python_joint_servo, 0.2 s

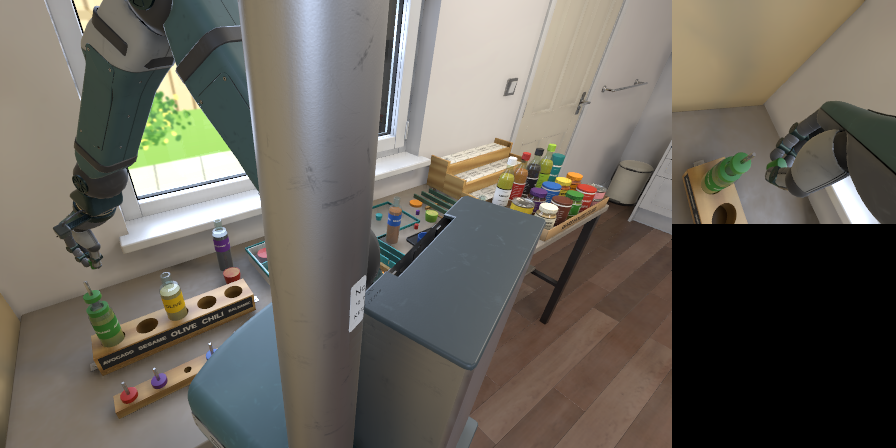R joints -14 27 116 0 0, 585 142 1071, 0 0 -100, 97 24 0, 7, tips 15 36 124, 22 57 125, 4 57 125. Torso joints 768. Base. Camera -153 281 1518, 51 -68 -53, -79 -61 2
arm.servo_j([-0.236, 0.464, 2.025, 0.007, -0.008])
arm.gripper.move(0.007)
arm.move_thumb(0.015, 0.036, 0.124)
arm.move_index(0.022, 0.057, 0.125)
arm.move_middle(0.004, 0.057, 0.125)
torso.move(0.768)
base.move(0.000, 0.000, 0.000)

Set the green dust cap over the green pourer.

arm.servo_j([-0.266, 0.501, 1.960, 0.037, 0.004])
arm.gripper.move(0.000)
arm.move_thumb(0.016, 0.046, 0.121)
arm.move_index(0.020, 0.050, 0.123)
arm.move_middle(0.004, 0.054, 0.123)
